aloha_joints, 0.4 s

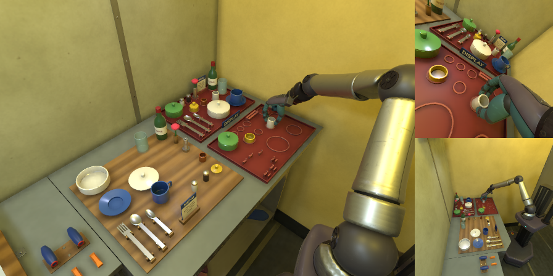R joints 90 49 30 77 13 36 -62, 349 -538 40, 2 2 -100, 94 -35 1, 25, tips 15 27 125, 24 66 125, 6 67 125, -10 43 55, -22 42 51. Torso joints 588. Base. Camera 256 357 707, 29 -69 -67, -92 -40 1
[1.572, 0.847, 0.531, 1.348, 0.232, 0.626, -1.075, 0.26, 0.015, 0.027, 0.125, 0.024, 0.066, 0.125, 0.006, 0.067, 0.125, -0.010, 0.043, 0.055, -0.022, 0.042, 0.051, 0.588, 0.000, 0.000, 0.000]

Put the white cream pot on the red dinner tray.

[1.573, 0.850, 0.532, 1.350, 0.232, 0.623, -1.077, 0.31, 0.015, 0.023, 0.125, 0.024, 0.069, 0.126, 0.006, 0.070, 0.125, -0.010, 0.043, 0.055, -0.022, 0.042, 0.051, 0.588, 0.000, 0.000, 0.000]
